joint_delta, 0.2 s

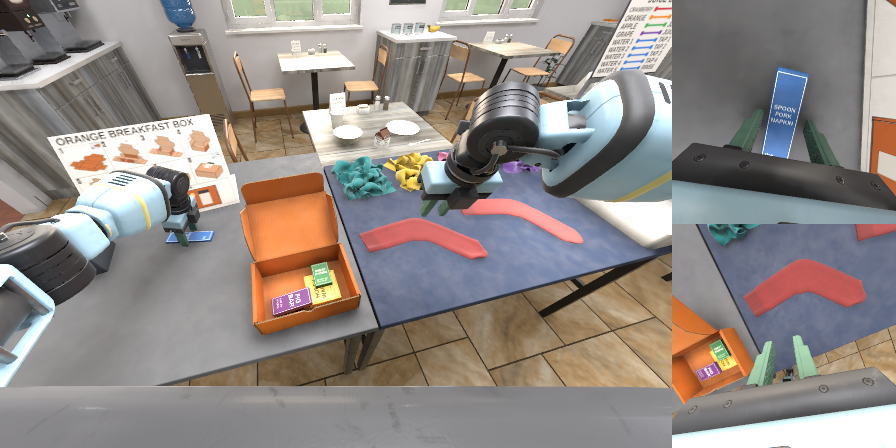R joints 121 47 -93 115 -96 85 -114, 494 -200 245, 28 1 -96, 4 -100 0, 26. L joints 91 34 -83 39 70 -78 100, 617 467 14, -2 21 -98, 100 5 -1, 57. Torso joints 454. Base. Head 0 48. Camera 163 -1 567, 67 0 -74, 0 -100 0

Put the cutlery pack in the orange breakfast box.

R502500501501501501501500 L499502499505500501504480 B500500500 E501500
